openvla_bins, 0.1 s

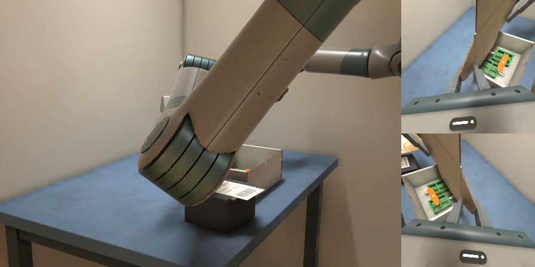R 106 -31 1369, -67 74 -8, -35 -21 91, 34. L -37 25 1124, -13 54 83, 98 -4 18, 34. Base. Camera 412, 0 -98 -22

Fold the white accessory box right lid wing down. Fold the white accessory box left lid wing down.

130 128 124 128 128 128 36 132 128 129 128 128 128 36 128 128 128
